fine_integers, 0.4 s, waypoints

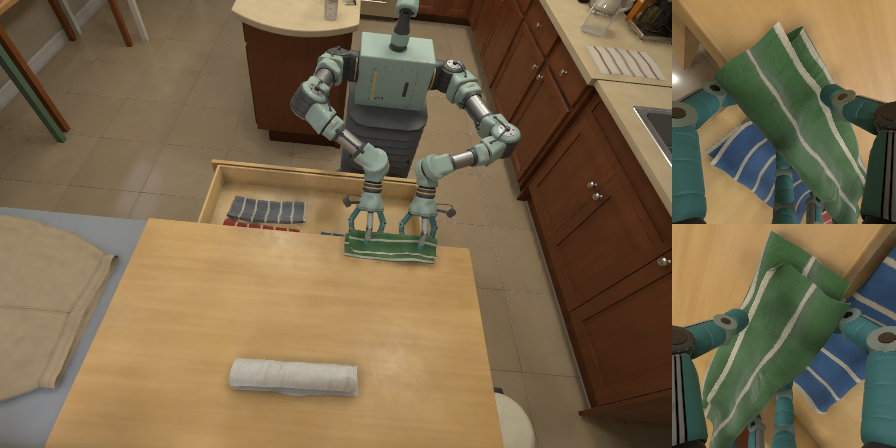R 678 -59 875, 64 0 -76, -76 0 -64, 67, tips 0 -43 146, 35 20 146, -35 21 146. L 677 111 876, 65 0 -76, 76 0 65, 74, tips 0 43 147, 40 -22 147, -39 -23 147. Base. Camera 1330 -179 1848, -58 1 -82, -8 99 7
67810,-5918,87538,-18124,18172,-6624,6685,0,-4266,14645,3523,2029,14644,-3529,2080,14642,67726,11073,87553,18167,18132,6659,7357,0,4342,14661,3988,-2203,14706,-3938,-2254,14692,0,0,0

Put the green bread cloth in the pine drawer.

67559,-5873,87861,-18300,18360,-6361,5375,0,-3384,14587,2588,1435,14485,-2539,1471,14480,67459,11036,87930,18382,18321,6441,5682,0,3684,14632,3022,-1738,14647,-2965,-1720,14634,7,-22,0
